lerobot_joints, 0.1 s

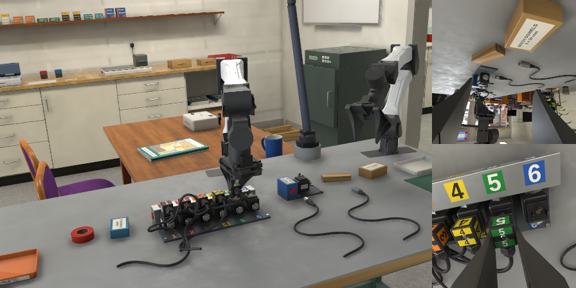R joints -10 30 74 76 90 -19, 414 -377 90, 0 0 -100, -16 99 0, 27. L joints 47 -41 142 34 84 -14, 218 119 114, 41 -59 -70, 87 48 10, 75. Camera 1514 -615 551, -94 17 -29, 19 98 -6
{"right_j1.pos": -9.9, "right_j2.pos": 29.6, "right_j3.pos": 74.2, "right_j4.pos": 76.1, "right_j5.pos": 90.0, "right_j6.pos": -19.4, "right_grip.pos": 36, "left_j1.pos": 47.4, "left_j2.pos": -41.5, "left_j3.pos": 142.1, "left_j4.pos": 34.1, "left_j5.pos": 84.3, "left_j6.pos": -13.8, "left_grip.pos": 100}

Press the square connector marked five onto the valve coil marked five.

{"right_j1.pos": -9.9, "right_j2.pos": 29.6, "right_j3.pos": 74.2, "right_j4.pos": 76.0, "right_j5.pos": 90.0, "right_j6.pos": -19.4, "right_grip.pos": 23, "left_j1.pos": 47.4, "left_j2.pos": -41.5, "left_j3.pos": 142.1, "left_j4.pos": 34.1, "left_j5.pos": 84.3, "left_j6.pos": -13.8, "left_grip.pos": 100}
